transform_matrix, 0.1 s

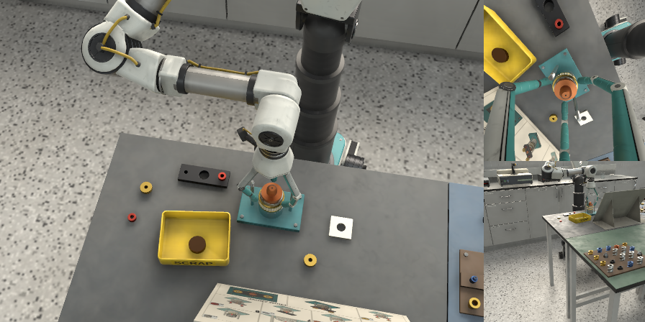R 371 -8 873, 0 1 -100, -63 78 0, 62, tips 0 -36 199, 32 19 199, -33 20 199. Base. Camera 937 137 2065, -46 -17 -87, -34 94 -1
matrix: -0.780 -0.626 0.000 0.371 -0.626 0.780 0.006 -0.008 -0.004 0.004 -1.000 0.873; gripper: 0.062; thumb: 0.000 -0.036 0.199; index: 0.032 0.019 0.199; middle: -0.033 0.020 0.199
base: 0.000 0.000 0.000

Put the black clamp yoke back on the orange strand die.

matrix: -0.780 -0.626 0.000 0.372 -0.626 0.780 0.006 -0.008 -0.004 0.005 -1.000 0.882; thumb: 0.000 -0.038 0.199; middle: -0.032 0.019 0.199
